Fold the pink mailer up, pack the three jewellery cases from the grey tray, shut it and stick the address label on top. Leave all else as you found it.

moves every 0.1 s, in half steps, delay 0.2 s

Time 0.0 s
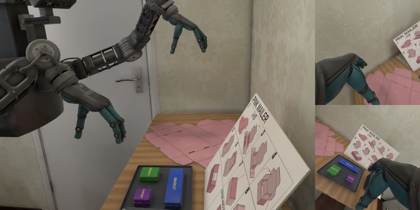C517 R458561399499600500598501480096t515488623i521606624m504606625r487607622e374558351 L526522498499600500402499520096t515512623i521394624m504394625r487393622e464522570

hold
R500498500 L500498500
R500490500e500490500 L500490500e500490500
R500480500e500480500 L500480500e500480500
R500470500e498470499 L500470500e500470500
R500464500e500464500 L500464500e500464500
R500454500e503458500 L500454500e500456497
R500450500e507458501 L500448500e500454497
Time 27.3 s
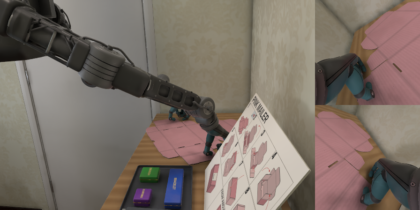C517 R544617463487599494590515540022t517521606i516573608m506543574r490540566e460521419 L517617560484599503404485476022t517479606i516427608m506457575r490460566e413550573

R474506491 L474506494
R472504490 L475506495
R464504491499504502500i500500501 L481504498500506503500
R456504490499510502500 L487504500500512503500
R451502491499514502500 L490504502500516500500
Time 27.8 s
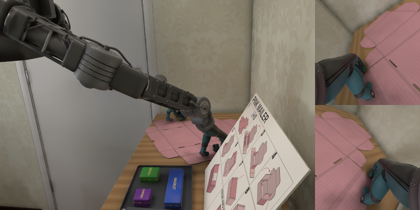C517 R539617462486599494591515539022t517521606i516574608m506543574r490540566e459520411 L513617559484599503404485478022t517479606i516426608m506457575r490460566e409552574

R450502492500514503500i500499500 L493506502500518500500
R450500492500514503500 L492506504502518501500
R450500492499514502500 L495504503500518503500i500501501
R451500493500512500500i500499500 L495504503499518502500
R451500496500512500500 L495506503499518502500
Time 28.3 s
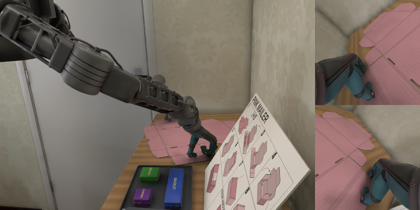C517 R527617460485599495595516528022t517521606i516573608m506543574r490540566e454520400 L512617560484599506401485492022t517479606i516427608m506457575r490460566e408551577

R453502497500514500500 L495506503502516501500
R453502500500514500500 L495504503502516501500
R452504499500514500500 L495504503499518502500
R452504499500512500500i500500499 L496506505499518502500
R452506502500512500500 L497506503502518501500i500500499
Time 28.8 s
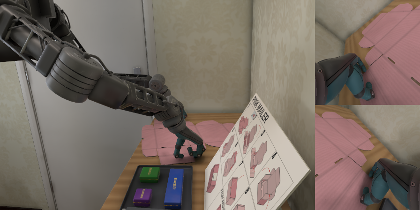C517 R514617459485599497598515516022t517521606i516573608m506543574r490540566e449522393 L512617561486599508402485509022t517479606i516427608m506457575r490460566e408550581

R453506503500514503500 L496504502502518501500
R452502505500514503500i500499500 L495504503500518503500i500499500
R451500503499514502500 L496504505499516502500
R451500506500512500500 L491504505500512500500
R454500509500512500500 L485504506500508500500
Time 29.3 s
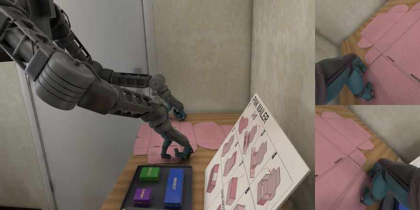C517 R502617460484599499599516504022t517521606i517573607m506543574r490540566e444525389 L511617562487599510404485523022t516479606i517427607m506457575r490460566e409548584

R454500509500514500500 L479504506
R455500510500514500500 L478504505
R453504510500512500500 L475504505i500501501
R454504512500510500500 L476502504
R451506512 L476502507
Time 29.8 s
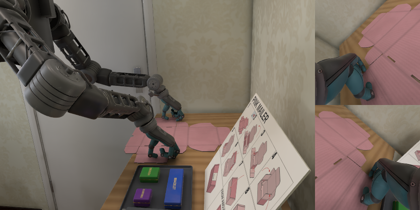C517 R492617463485599501599515494022t517521606i517572607m506543574r490540566e440528388 L508617563487599510404485525022t516479606i517427607m506457575r490460566e405549587

R454504512i500500501 L478504505
R457502508499500502500 L479504503
R462500508 L482502503
R472502506 L485502503
R483502504 L490504502
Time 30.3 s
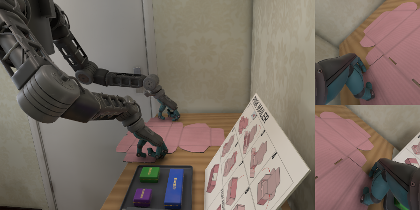C517 R482617465485599501598515491022t517521606i517573608m506543574r490540566e436531387 L503617564487599510404485525022t516479606i517427608m506457575r490460566e401549589

R490502502 L494504501
hold
hold
hold
R503478500 L497468495500506500500
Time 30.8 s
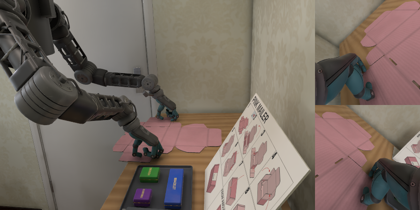C517 R479617466485599501598515491022t517521606i517573608m506543574r490540566e436531387 L502617564487599510404485525022t516479606i517427608m506457575r490460566e400549589

R502456501t500499500i500501500 L497436487498514499500
R494444511501500496500 L495434478495524496500i500500499
R476454519500498490500t500498500i500502499 L487458471492530494500
R457466530500496487500i500501500 L481476466491534492500
R451476535500496484500t500498500i500502500e494514511 L481478466492534491500
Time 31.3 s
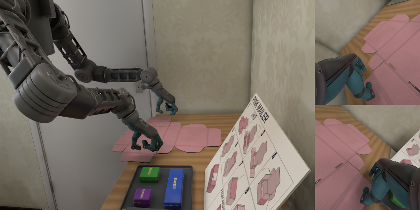C517 R478608468488599501599512492023t517520606i517574608m506543574r490540566e435529385 L501606560491599509409488539022t516479606i517428608m506457575r490460566e398547594

R450480539500496482500e494518516 L485478467492534491500
R450480539500496482500t499498500i499502500 L483480468491534492500
R448482538498496483500 L481482469491534492500
R451480537498496483500t499498501i499502500 L483482468492534491500
R449482536498496483500i500502500 L483482468492534491500
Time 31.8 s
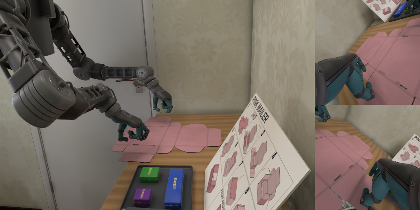C517 R465602478504600500600496496027t516518606i516576608m506543574r490540566e433534388 L496601551502600502426500567022t516479606i517428607m506457575r490460566e396544599

R452482533498496483500i500501500 L486482470491532492500
R468488523499498489500 L491486480494522495500
hold
hold
R500502500
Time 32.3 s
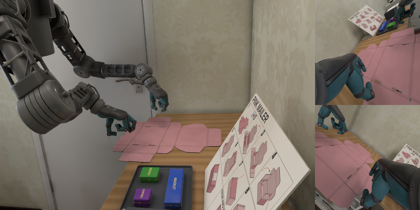C517 R457598484514599500599486498029t515516607i516578608m506543574r490540566e431539394 L493597545507600497440506580022t516479606i517428607m506457575r490460566e396543602

Li500500501
Lt501502504i500496506m500500504
Lt502510513i500486515m499499520r500501513
Lt501522517i501475516m498478541r499492537
Lt499529513i503473510m498445545r497456554
Lt498523504i505483502m499446529r498439542
